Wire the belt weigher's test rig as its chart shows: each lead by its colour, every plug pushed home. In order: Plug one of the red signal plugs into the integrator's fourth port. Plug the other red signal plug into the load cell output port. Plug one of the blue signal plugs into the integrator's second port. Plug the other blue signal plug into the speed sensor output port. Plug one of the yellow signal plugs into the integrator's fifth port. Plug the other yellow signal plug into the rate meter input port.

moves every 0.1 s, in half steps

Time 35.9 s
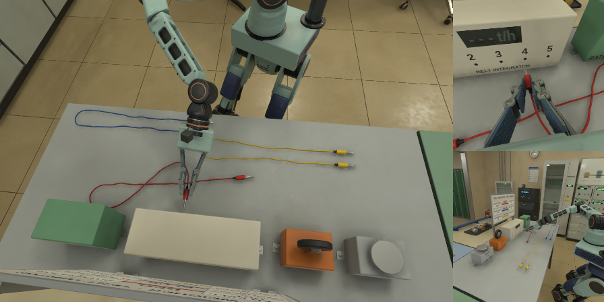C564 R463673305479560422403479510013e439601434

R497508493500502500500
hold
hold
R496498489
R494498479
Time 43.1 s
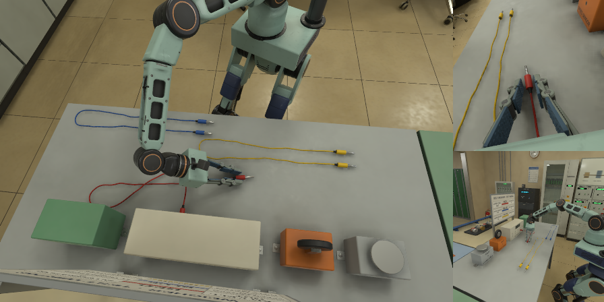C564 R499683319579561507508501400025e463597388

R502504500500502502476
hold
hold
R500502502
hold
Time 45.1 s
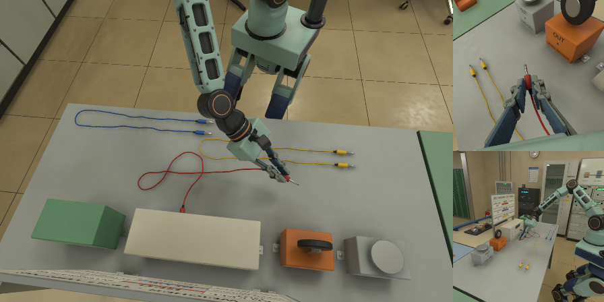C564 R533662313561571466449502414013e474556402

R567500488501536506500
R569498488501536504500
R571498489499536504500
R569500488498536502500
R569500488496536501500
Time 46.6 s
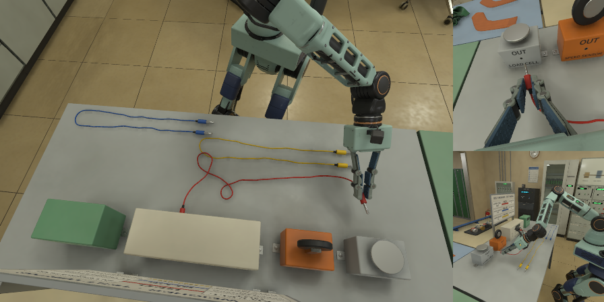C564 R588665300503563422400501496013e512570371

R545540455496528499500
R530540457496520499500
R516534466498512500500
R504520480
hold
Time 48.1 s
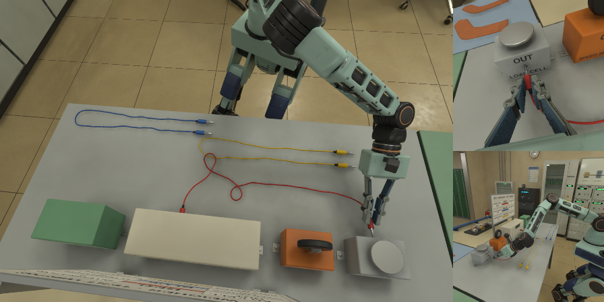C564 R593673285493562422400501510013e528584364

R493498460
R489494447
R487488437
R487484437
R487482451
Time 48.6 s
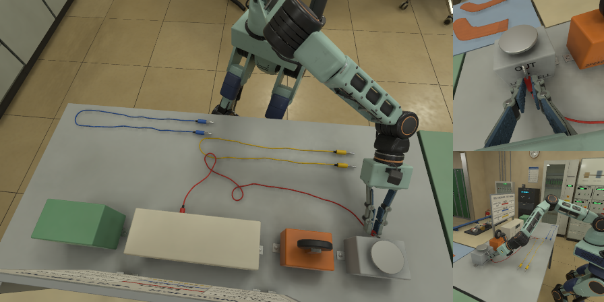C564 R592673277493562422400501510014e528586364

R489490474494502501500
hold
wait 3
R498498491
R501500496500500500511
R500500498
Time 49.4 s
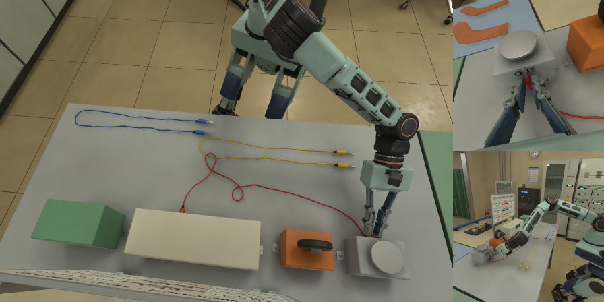C564 R592673277493562422400501510017e528586364

hold
hold
R500500502
R502500511
R503500519498500500500
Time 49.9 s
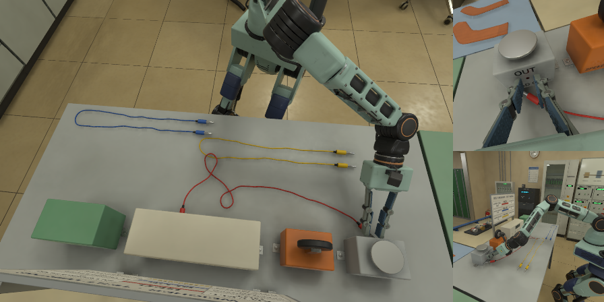C564 R592673278493562422400501510025e528586364

R503498515
R499500506
R500500500
hold
R500500500500500500476
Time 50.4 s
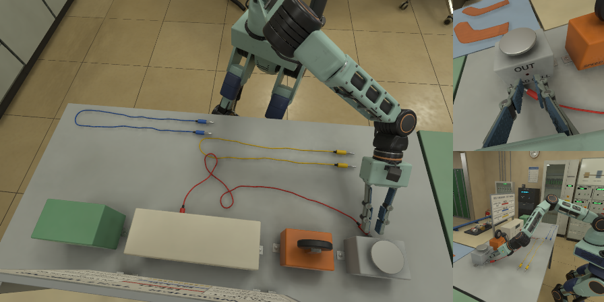C564 R593673279493562422400501510025e528585364

hold
hold
hold
hold
hold
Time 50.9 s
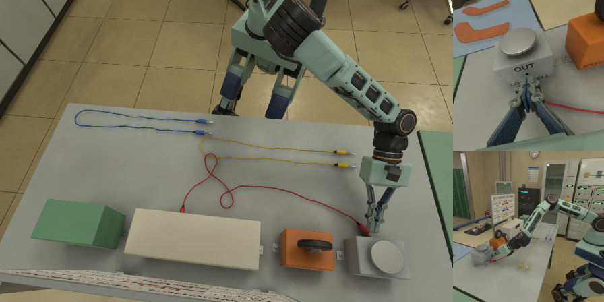C564 R593673280493562422400501510000e528585364

hold
hold
R503496517500492500515
R504494533498484500524
R497492536496476499500
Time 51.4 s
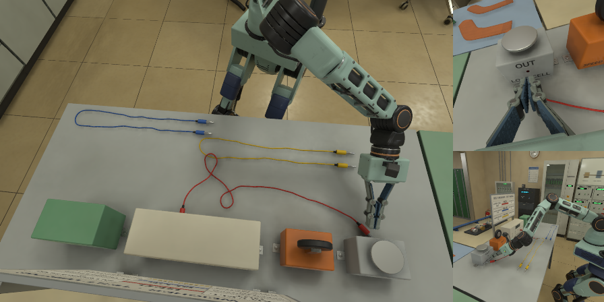C564 R593672283498561421400501504007e525583365

R491496529496470499500e439480511
R484500519498466500500e430484514
R482500511498466500500e432490514
R480502509498466500500
R480502509498466498500
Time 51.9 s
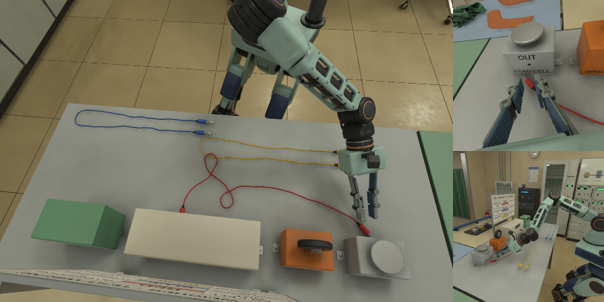C564 R589672288522559422404501474024e508579368

R480502509496466497500
R480502509496468499500
R482502509498468500500
R482500507498470500500
R485500505498476498500
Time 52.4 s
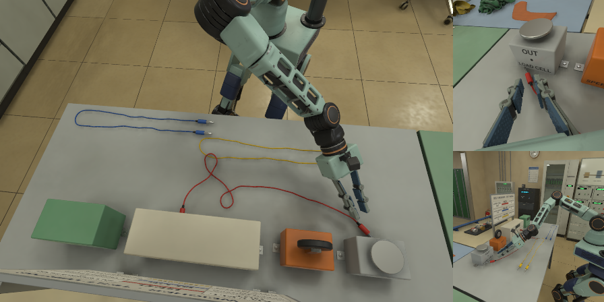C564 R584672291544557431416500446024e491580374

R489500504498482498500
R495500503498490500500
hold
hold
hold
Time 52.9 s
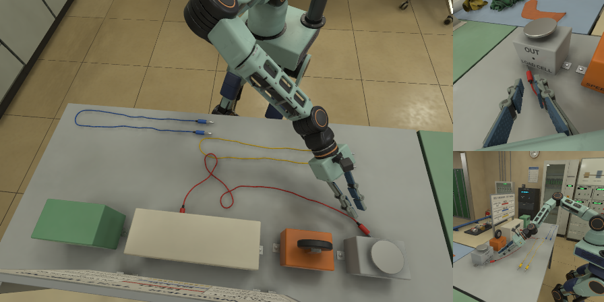C564 R582672292551556434421500439024e486582375

R511514484
R522528469
R527536464
R526536466
R521534475
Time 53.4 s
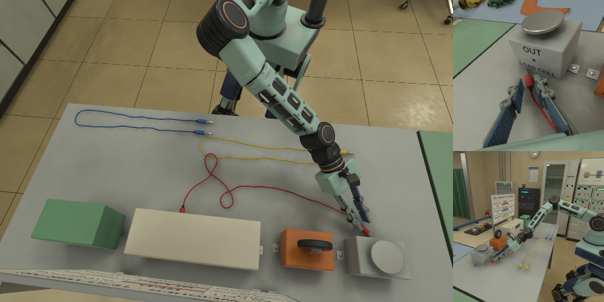C564 R588680284551556434421500439024e492590370

R513528484
R505514493
R502506498
hold
hold
R500504498502500500490
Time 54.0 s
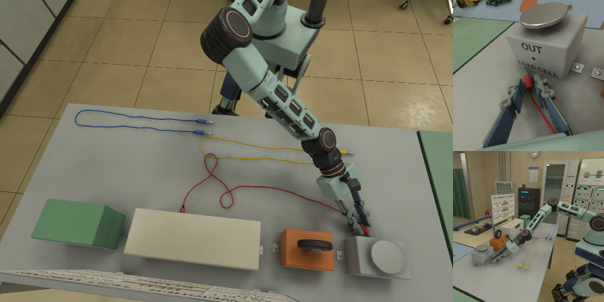C564 R589683282550556434421500439024e494594368

R502504498502500500490
R502504500500500498477
hold
hold
R502502500502500500500
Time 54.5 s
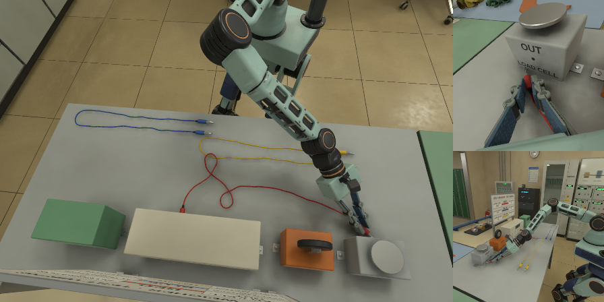C564 R589683282551555434420500439014e494594368

hold
hold
R501486514500510500500
R503470527500520500500
R506468525500526500500
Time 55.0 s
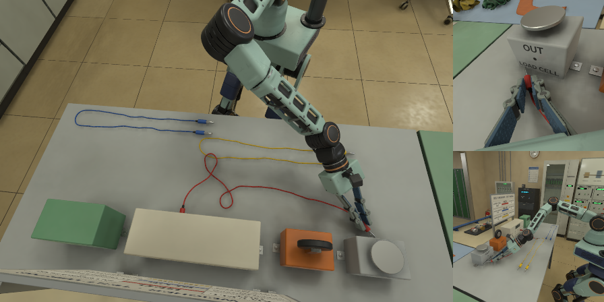C564 R590680285546555430416501445014e495590368

R505480517500528500500e540468495
R504488511500532500500e548478491
R504490509500532500500e549490489
R507492507500532500500e551496487
R507492507500532502500e553500487
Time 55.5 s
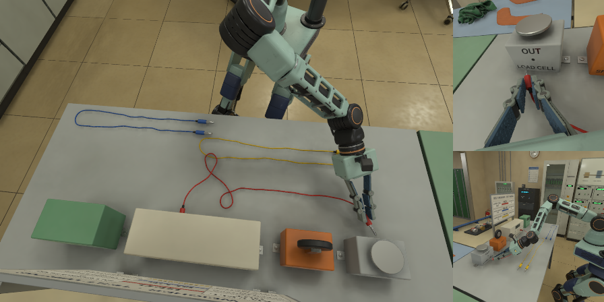C564 R591676288525555421404501471014e506586366

R507492507500532502500
R507494507500532500500
R507494507500532500500
R506494509500532500500
R505494507500526500500
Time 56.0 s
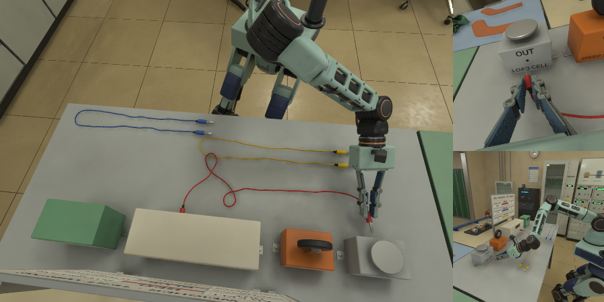C564 R593674290500555417400501500014e521588363

R505496507500520500500
R504498503500512500500
R502498500
hold
hold
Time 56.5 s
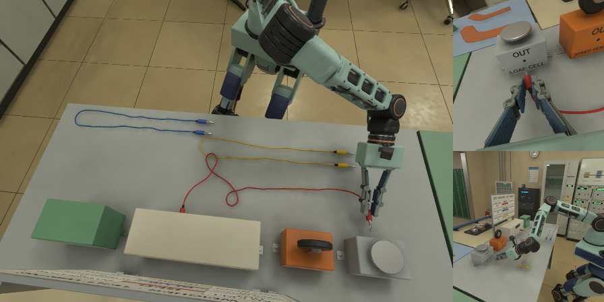C564 R594674291492555417401501510014e526589363

R500500488502500500500
R498500477
R496500475
R496500479502498500500
R497500481
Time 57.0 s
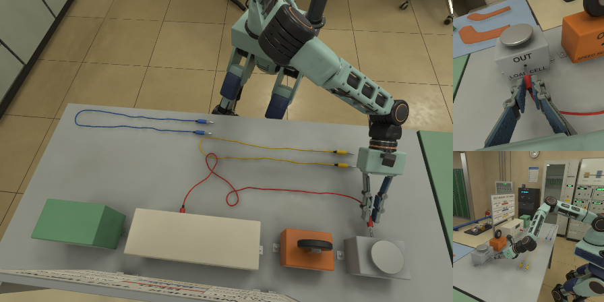C564 R593674286492557418401501510014e526589363

R499500486
R499500492
hold
hold
hold
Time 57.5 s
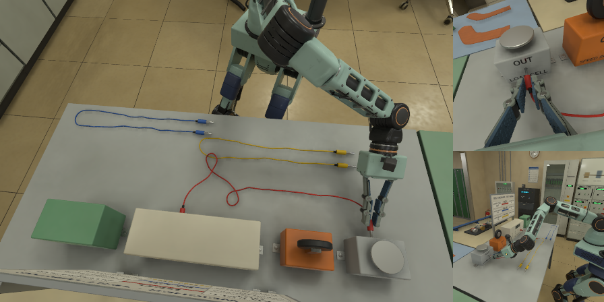C564 R593674284492557418400501510014e525589363

R499498486
R495496473
R494496464
R493498462
R492496466
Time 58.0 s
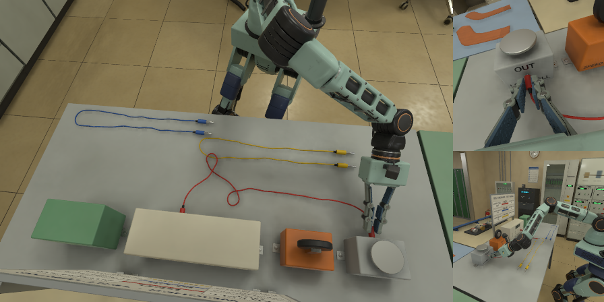C564 R593673279493558419400501510014e526590362

R493498470
hold
R495496483496502499500
hold
hold
R498498491
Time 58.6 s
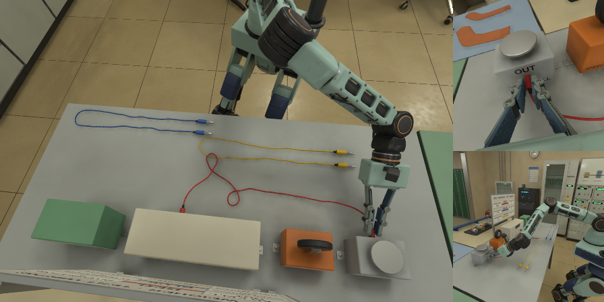C564 R592673278493558419400501510013e526591362

R500500500
R500500502
R500500502
hold
hold
R500500502500500500511
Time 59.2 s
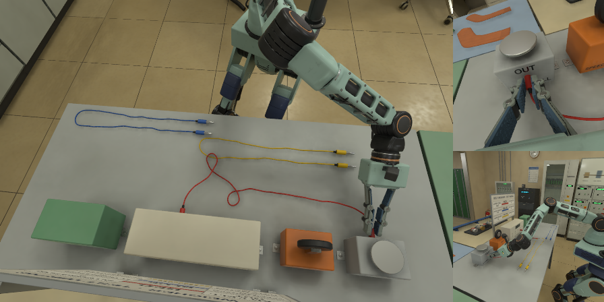C564 R592673278493557418401501510014e526591362

hold
hold
hold
R500490510
R499470530
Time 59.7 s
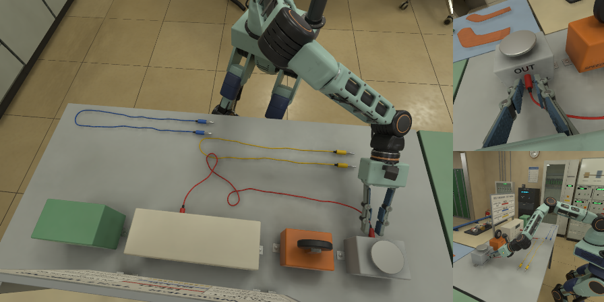C564 R592673279493557418400501510025e525590362

R490458553500494500500
R473456570500488502500
R454464575502482502500
R438474572502476500500
R423484567502472500500e385452550
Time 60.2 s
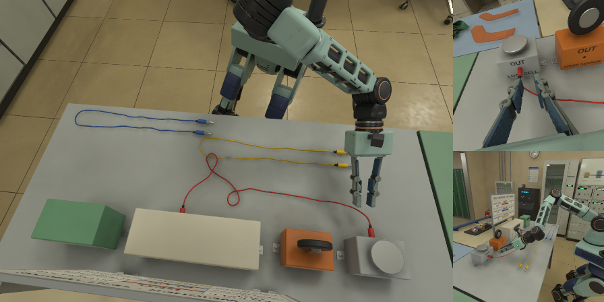C564 R583663297504557418400501496025e509575370

R416492560502472500500
R411498555502470500500
R406500550502470500500
R404502548502470500500
R406502546502468500500
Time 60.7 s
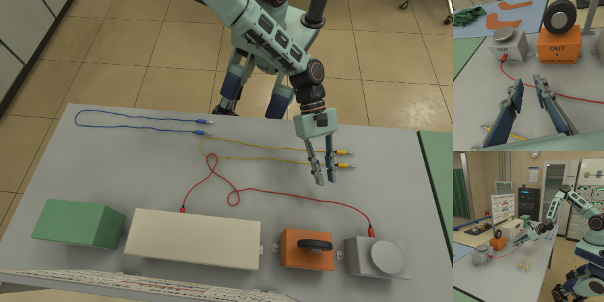C564 R559662312525558422405500469025e477566390

R404502546502468500500
R405504544502470500500
R405504544500470500500
R403504543500468500500
R403502543502468500500
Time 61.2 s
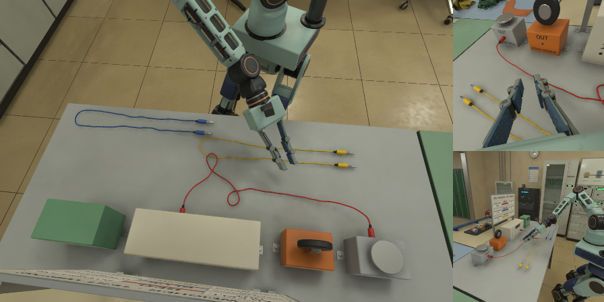C564 R533662324546559433418500443025e453568423

R405502544502470500500
R405502544500470502500
R402504545500470500500
R403504543502470500500e479536557
R403502541502470500500e484534542
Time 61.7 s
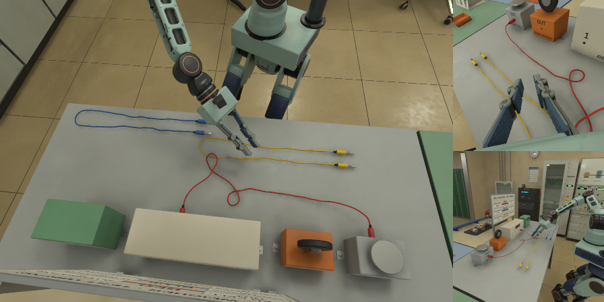C564 R507663337562560449437499422025e444577446

R403502543502468500500e487532528
R405504542502468500500e488534512
R405508542502470502500e488534500
R407510540502470502500e490532490
R405514540502470500500e490536478
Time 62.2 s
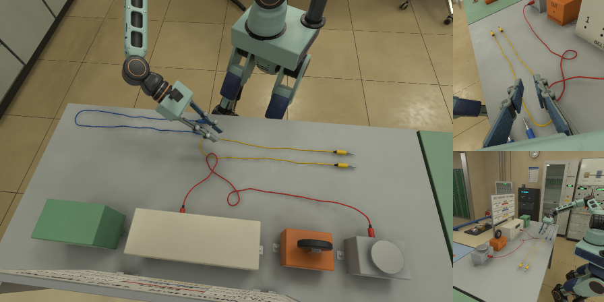C564 R480664350573561470462500407025e441586450

R405520540502470500500e490540466
R407524540502470500500e493540462
R410528538502470502500e494544454
R425528533502476502500
R443526524500482500500
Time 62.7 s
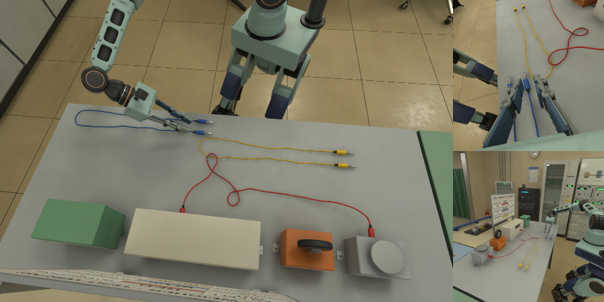C564 R455670362578561490487501401025e439597442

R465518512500488500500
R486508501
R499502496502498502500
hold
hold
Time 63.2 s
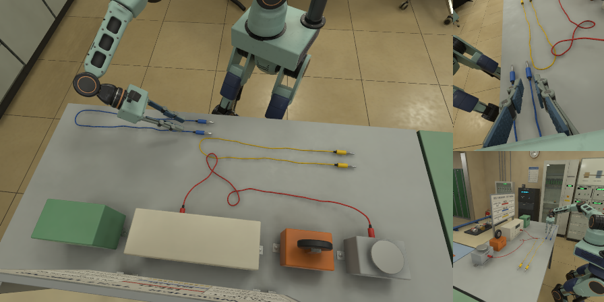C564 R451672363579561495492501400025e439600438

hold
hold
R500500498
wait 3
R520512500
R541526497500502500500
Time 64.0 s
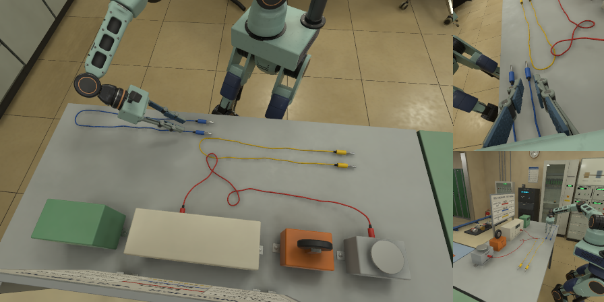C564 R452673363579562495492501400025e439600438

R551532499
R547534498500502500500e498506520
R535532498e497514514
R523528498
R512518500
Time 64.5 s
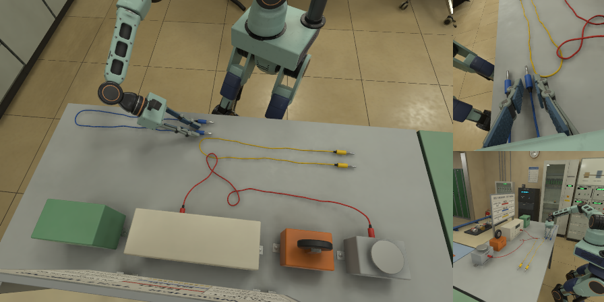C564 R463682362579562494491501400025e438602440

hold
R502504500
hold
R502502500500500500476
hold
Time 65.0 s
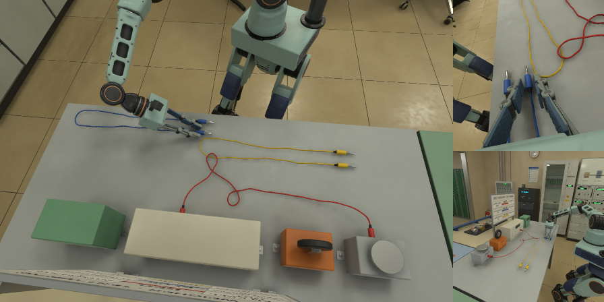C564 R463683362579561493491501400023e438602441

hold
hold
hold
hold
hold
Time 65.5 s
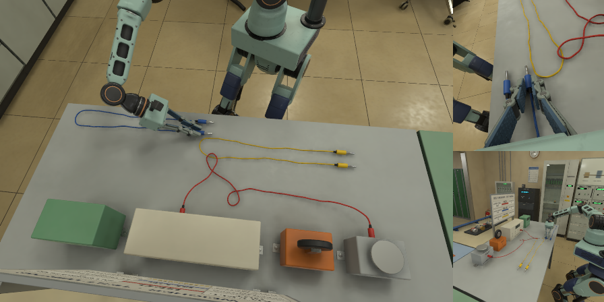C564 R464683362579561493491501400013e438602441

hold
R500472498500502500500
R501442494500508500500
R509424483502518498500
R517422473503528496500e508450536
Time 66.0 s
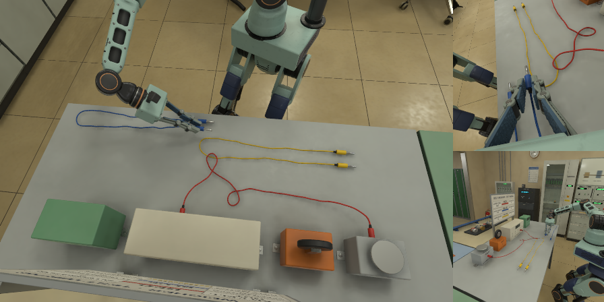C564 R465671360578561487481502402013e439595444

R521438463503534494500e507462540
R523458462503538494500e506472536
R524476460503538494500
R524484460501538494500
R524490460501538494500
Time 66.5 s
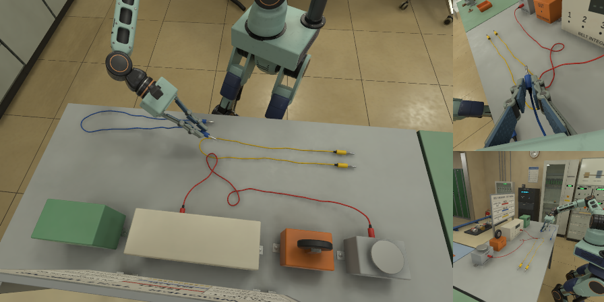C564 R472662349571559462449506414013e441586453

R524496460503540494500
R522500459503540496500
R522500459503538496500
R522500459503538496500
R524500460503540494500
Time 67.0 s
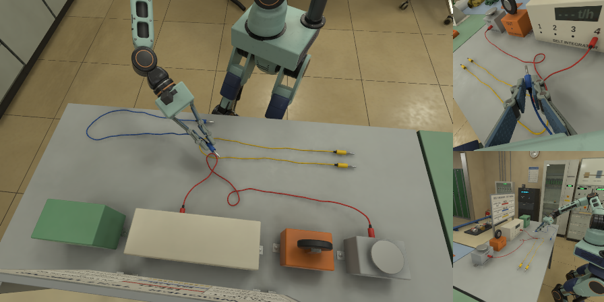C564 R478661338556558441422512438013e443579456

R523500462503540494500
R523500462503538496500
R524500460503538496500
R524502460503538496500
R522504457503538496500
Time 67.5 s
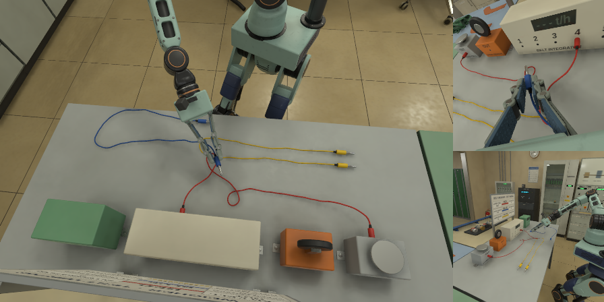C564 R484662327534558426406517470013e446573451

R523506453503536496500
R521514449503536496500
R521522443503536496500e510500414
R518534434503532496500e512512401
R515540428503528496500e512528399
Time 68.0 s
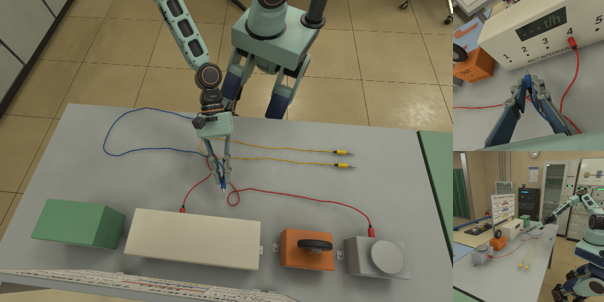C564 R490668311511559420402521502013e448573431

R511542437502520498500e509536416
R506534454502512500500e507532440
R502518476e503518470
hold
R500500500
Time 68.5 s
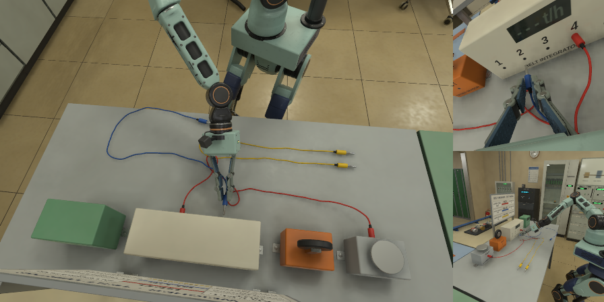C564 R491674302505560420403521510013e449579418

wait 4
R500498500
hold
hold
hold
R498502489
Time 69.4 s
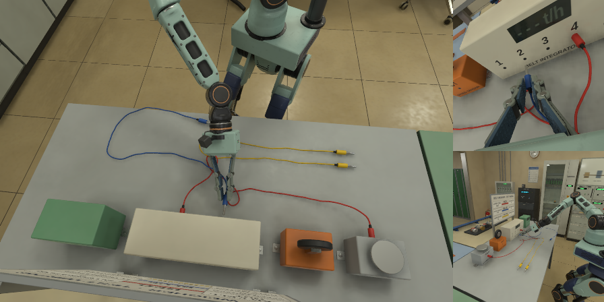C564 R491673302505560420403521509013e449579418

R496502477
R494502475
R496500479
R497498481
R499500482
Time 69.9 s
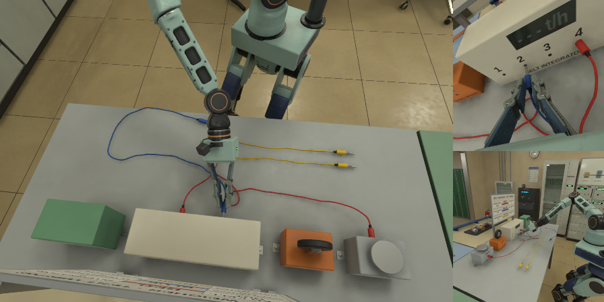C564 R490674296505560420403521509013e451580414

R496498477
R495498471
R496496467500502500500
R495496462
R494496466
